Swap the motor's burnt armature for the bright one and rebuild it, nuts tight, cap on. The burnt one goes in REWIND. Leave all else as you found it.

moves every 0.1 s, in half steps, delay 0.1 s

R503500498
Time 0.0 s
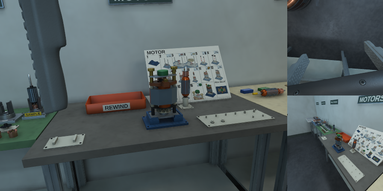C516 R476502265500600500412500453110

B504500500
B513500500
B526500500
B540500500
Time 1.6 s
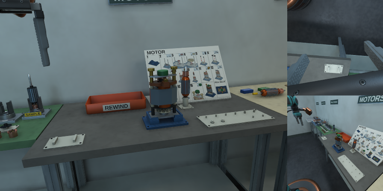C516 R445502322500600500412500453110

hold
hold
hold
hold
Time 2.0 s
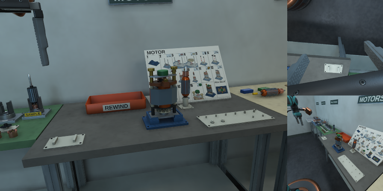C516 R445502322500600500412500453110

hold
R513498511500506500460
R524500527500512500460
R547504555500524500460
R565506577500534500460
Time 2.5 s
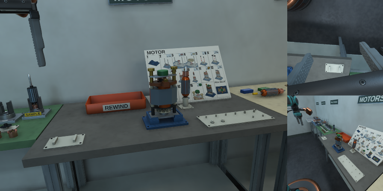C516 R445502323500600500411500454093

R580508595500542500471
R586508603500546500500
R590510608501548502500
R591510610503550500500
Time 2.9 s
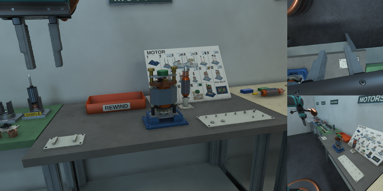C516 R457504337500600499403500474035

R591510610503550500500
R590510608502548499500
R590510608502548499500
R591510610502548499500
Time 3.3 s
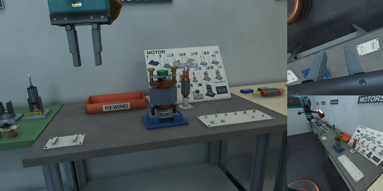C516 R471506355499600499400499502035

R591510610502548499500
R591510610502548499500
R590510608502548499500
R588512609502550499500
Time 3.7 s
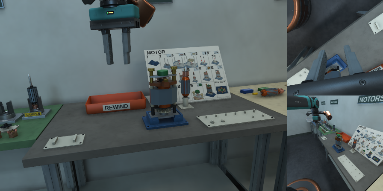C516 R485508372499600499404499528035

R588512609502550499500
R589512611500548497500
R589510611500548497500
R591510610502548499500
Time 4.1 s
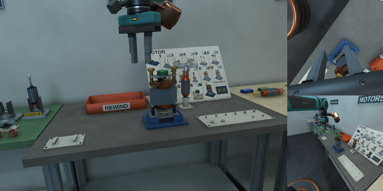C516 R499510390499600500415500553035

R588512609502548499500
R590512608502548499500
R587512607502548499500
R583512603502546499500
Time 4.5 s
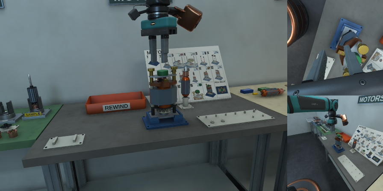C516 R511512405499600500430500572035

R568510584502538499500
R552506561502528499500
R530502535
hold
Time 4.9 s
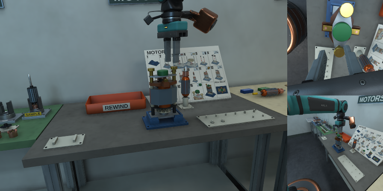C516 R525514422499600500451500587035

R505498504500502500500
hold
hold
hold
hold
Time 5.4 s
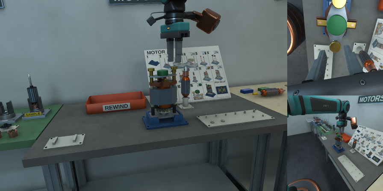C516 R527515424500600500454500589035

hold
R499496496
hold
hold
R500496497
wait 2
R499510498
R499524498
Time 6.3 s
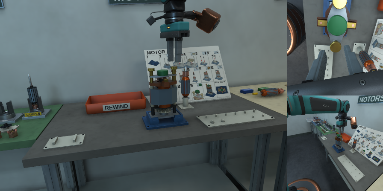C516 R526514424500600500454500589035

R499534498
R499534498
R500524497
hold
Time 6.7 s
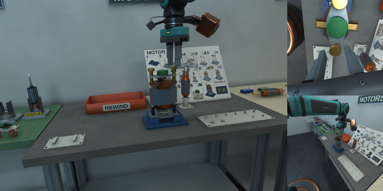C516 R526519424500600500454500589035

hold
hold
R500498497500500500465
hold
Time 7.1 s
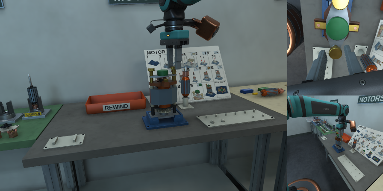C516 R526521424500600500454500589035

hold
hold
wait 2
R500498497500456500500
R500498497500410500500
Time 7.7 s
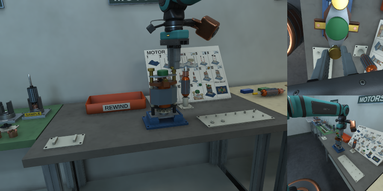C516 R526521424500600500454500589023

R500498497500372500500
R500498497500360500500
R500498497500356500500
R500498497500356500500
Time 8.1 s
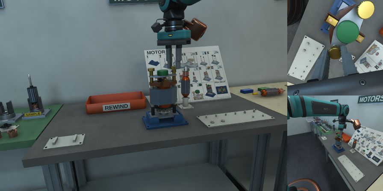C516 R526521424500600500413500550023

R500498497500356500500
R500498497501356502500
R500498497501356502500
R500498497501356502500
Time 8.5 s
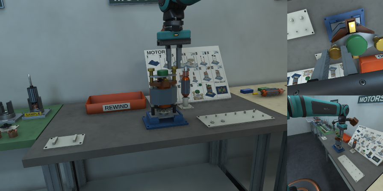C516 R526521424500600500404500472023

R500498497500356500500
R500498497500356500500
R500498497500356500500
R500498497500356500500
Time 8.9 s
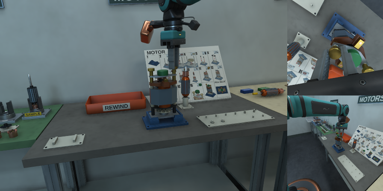C516 R526521424500600500454500411023

R500498497500356500500
R500498497500356500500
R500498497500356500500
R500498497500356500500
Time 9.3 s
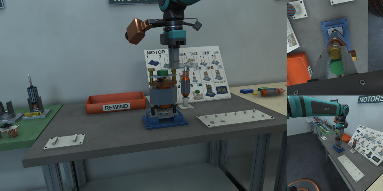C516 R526521424500600500532500405023

R500498497500356500500
R500498497500356500500
R500498497500356500500
R500498497500364500500
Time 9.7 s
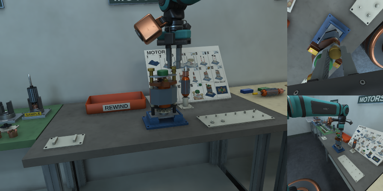C516 R526521424500600500591500458023

R500498497499402498500
R500498497499446498500
hold
R500498497500494500500
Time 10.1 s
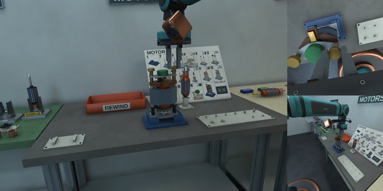C516 R526521424500600500598500518023

hold
hold
hold
R500498497500546500510
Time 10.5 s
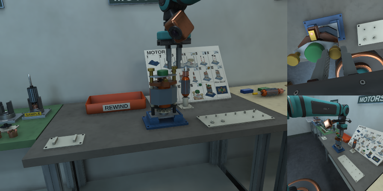C516 R526521424500600500598500520023

R500498497500594500500
R500498497500632500500
R502498499500646500500
R502498499500648500500
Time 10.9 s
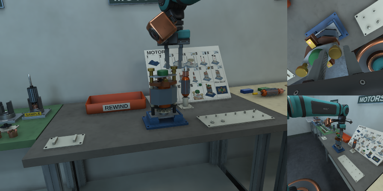C516 R526521424500600500596500472033

R502496499500648500500
R502496499501648502500
R500496497501648502500
R500498497501650502500
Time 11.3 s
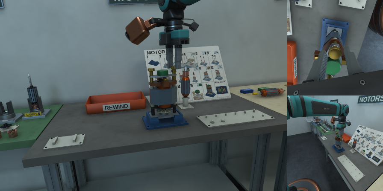C516 R526521424500600500544499410033

R500498497500650500500
R500498497500650500500
R500498500502648499500
R500498500502648499500
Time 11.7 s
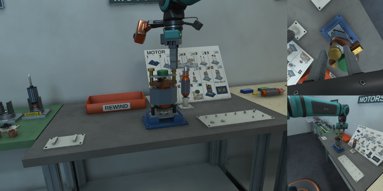C516 R526521424500600499462499407033

R500498497502648499500
R500498497502648499500
R500496497502650499500
R500496497502650499500
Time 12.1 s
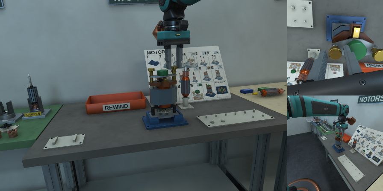C516 R526521424500600500406500465033

R500498497500650500500
R500498497500648500500
R502498499500648500500
R502498499499648498500
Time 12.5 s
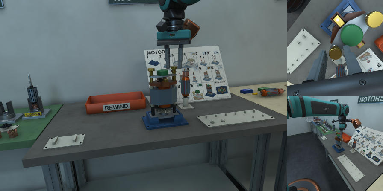C516 R526521424499600500412499547033

R502498499499648498500
R499498498499648498500
R499498498500634500479
R499498498500556500500
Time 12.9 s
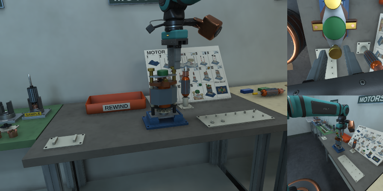C516 R526521424500600500475500597033

R502498499500466500500
R500496497500394500500
R500496497500362500500
R500496497500352500500
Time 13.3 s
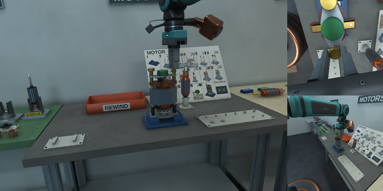C516 R526521424500600500462500593023

R500496497500350500500
R500496497500352500500
R502496499500352500500
R502496499500352500500
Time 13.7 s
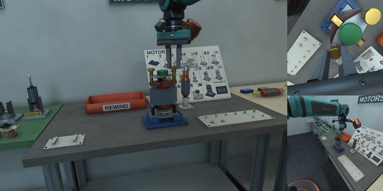C516 R526521424500600500406500534023

R502496499500350500500
R500496497500350500500
R500496497500350500500
R500496497500352500500
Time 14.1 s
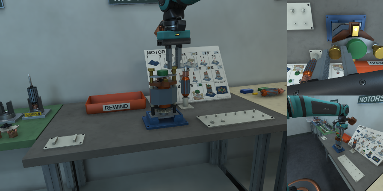C516 R526521424500600500412500453023

R500496497500352500500
R500496497500352500500
R500496497500350500500
R500496497500350500500
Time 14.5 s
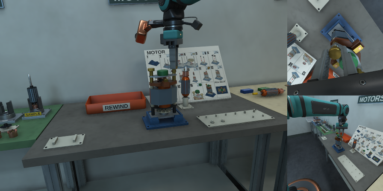C516 R526520424500600500475500403023

R500496497500352500500
R500496497500352500500
R500496497500352500500
R500496497500350500500
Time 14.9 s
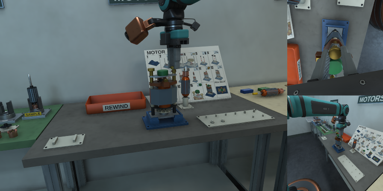C516 R526520424500600500555500417023

R500498497500350500500
R500498497500350500500
R500498497500360500500
R500498497500398500500
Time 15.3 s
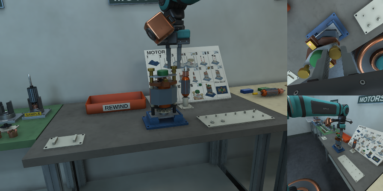C516 R526520424500600500599500486023

hold
R500498497500478500500
hold
hold
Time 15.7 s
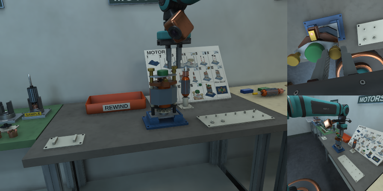C516 R526520424500600500598500520023

hold
R500498497500548500510
R500498497500594500500
R500498497500634500500
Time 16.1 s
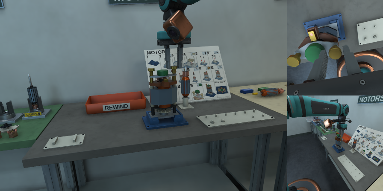C516 R526520424500600500599500510033

R502498499498646501500
R502498499498648501500
R502496499500648500500
R500496497500648500500
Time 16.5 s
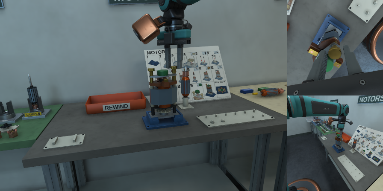C516 R526520424500600499576499436033

R500498497503650500500
R500498497503650500500
R502498499503650500500
R500498500500648500500
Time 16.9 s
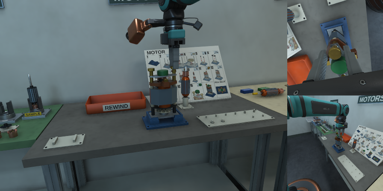C516 R526520424500600500503500400033

R500498500500648500500
R500498497500648500500
R500496497502648499500
R500496497502648499500
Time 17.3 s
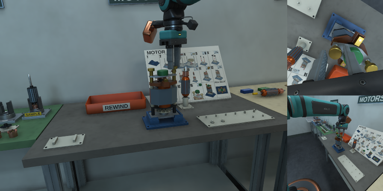C516 R526520424500600499428499430033

R500498497502650499500
R500498497502650499500
R500498497502650499500
R500498497500648500500
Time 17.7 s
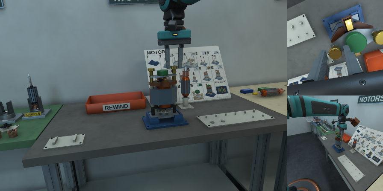C516 R526520424500600500400500507033

R500498500500648500500
R502498499500648500500
R502498499499648498500
R500498497499648498500
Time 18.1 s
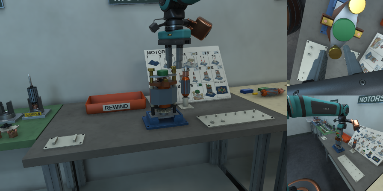C516 R526520424499600500438499578033

R500498497499634498479
R499498498500556500500
R500496497500466500500
R500496497500394500500
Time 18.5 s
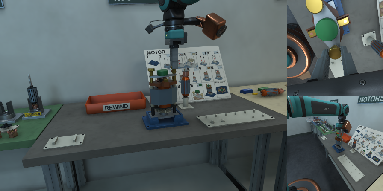C516 R526520424500600500493500600023

R500496497500362500500
R500496497500352500500
R500496497500350500500
R500496497500352500500
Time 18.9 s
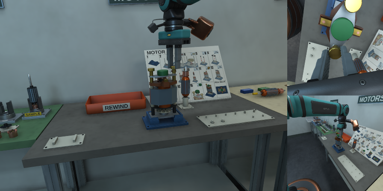C516 R526520424500600500428500569023

R500496497500352500500
R500496497500352500500
R500496497500350500500
R500496497500350500500
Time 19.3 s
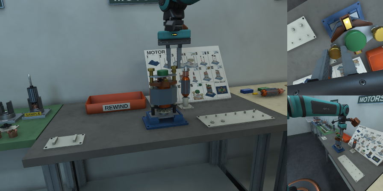C516 R526520424500600500400500504023

R500496497500350500500
R500496497500352500500
R500496497500352500500
R500496497500352500500
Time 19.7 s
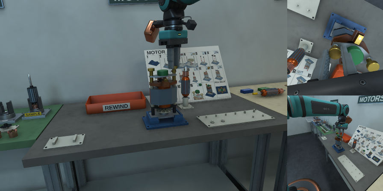C516 R526520424500600500438500421023

R500496497500350500500
R500496497500350500500
R500496497500350500500
R500496497500352500500
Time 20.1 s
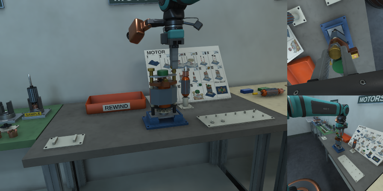C516 R526520424500600500517500401023

R500496497500352500500
R502496499500352500500
R502496499500350500500
R502496499500350500500
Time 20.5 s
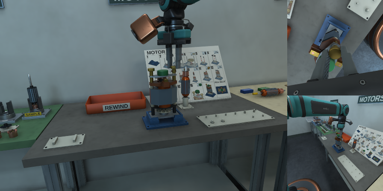C516 R526520424500600500584500446023

R502496499500358500500
R502496499500398500500
R500496497500442500500
hold
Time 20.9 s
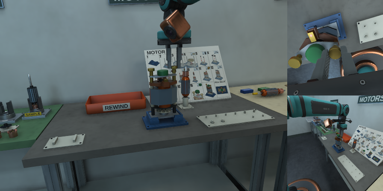C516 R526520424499600500599501515023

hold
hold
hold
R502496499500548500510
R502496499500594500500
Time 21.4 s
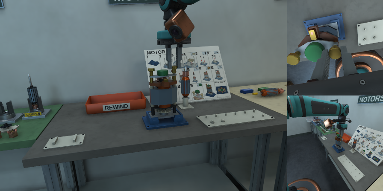C516 R526520424499600500598501521023

R502498499500632500500
R499500498500644500500
R499498498500648500500
R500498497500650500500
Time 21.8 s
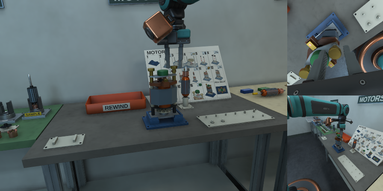C516 R526520424500600500593500462033

R502498499500650500500
R502498499500648500500
R502498499500648500500
R500498497503648500500
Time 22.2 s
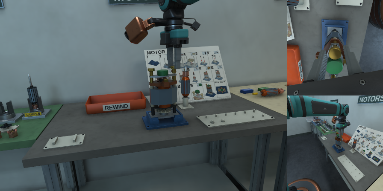C516 R526520424500600499534499406033

R500498497503650500500
R500496497502650499500
R500496497500648500500
R500498497500648500500
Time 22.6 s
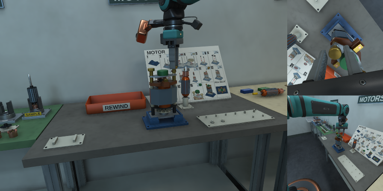C516 R526520424500600500453500412033

R500498497502648499500
R500498497502650499500
R500498500502650499500
R500498500500648500500
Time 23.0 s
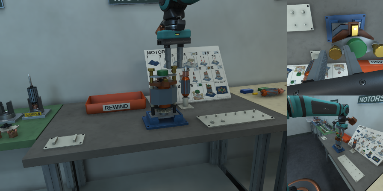C516 R526520424500600500403500476033

R502498499500648500500
R500498497500648500500
R500496497499650498500
R500496497499650498500
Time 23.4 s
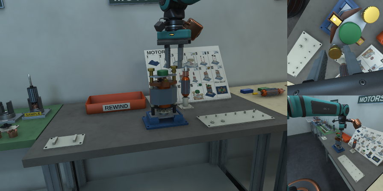C516 R526520424499600500411499546033

R500498497499648498500
R500498497500632500479
R500498497500556500500
R502498499500466500500
